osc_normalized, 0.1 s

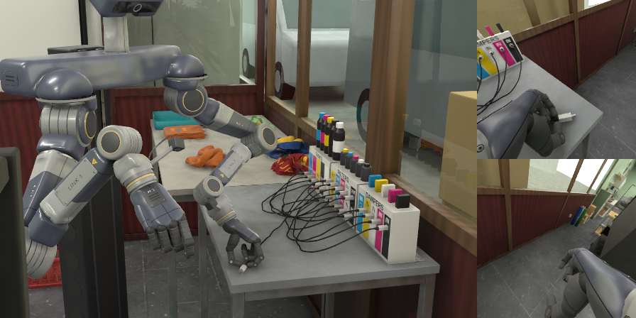R 447 -269 234, 11 24 -97, 91 -42 0, 36, tips 15 12 111, 15 82 113, 7 44 74, -10 40 66, -21 39 60. L 344 118 -2, 16 -34 -93, -90 -43 0, 3, tips 18 -34 106, 19 -60 107, 7 -43 74, -10 -40 66, -22 -39 59. Base. Camera 1071 -1014 692, -53 80 -28, 83 55 0

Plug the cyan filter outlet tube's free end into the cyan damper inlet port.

[0.000, 0.000, 0.000, 0.000, 0.000, 0.000, 0.25, 0.000, 0.000, 0.000, 0.000, 0.000, 0.000, 0.000, 0.000, 0.000, 0.000, 0.000, 0.000, 0.000, 0.000, 0.000, 0.001, 0.002, -0.004, 0.000, 0.000, 0.000, 1.00, 0.000, -0.007, 0.000, 0.000, 0.009, 0.003, 0.000, 0.000, 0.000, 0.000, 0.000, 0.000, 0.000, 0.000, 0.000, 0.000, 0.000, 0.000]
